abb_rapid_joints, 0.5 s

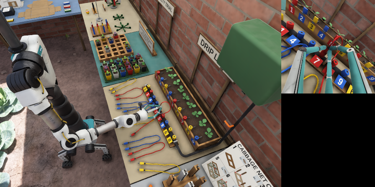R joints 14 28 -36 79 -14 -2 131, 726 -165 81, 88 39 -26, 42 -90 8, 7, tips 0 -13 199, 7 5 198, -1 7 196. Torso joints 427. Base. Camera 469 -840 1156, 10 61 -79, 98 -18 -1
MoveAbsJ [13.8,28.3,-35.5,79.2,-14.2,-1.9,131.3], vmax, fine, tool0;
g_MoveTo 6.8;
Set_thumb [0.0,-13.5,198.6];
Set_index [6.9,5.2,197.9];
Set_middle [-1.3,7.1,196.1];
Set_torso [426.7];
Set_base [0.0,0.0,0.0];

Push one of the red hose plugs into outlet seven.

MoveAbsJ [13.6,28.2,-35.4,77.0,-13.7,-0.9,130.7], vmax, fine, tool0;
g_MoveTo 30.7;
Set_thumb [0.0,14.4,186.8];
Set_index [-23.5,-13.5,180.8];
Set_middle [20.7,-11.9,182.0];
Set_base [0.0,0.1,0.0];
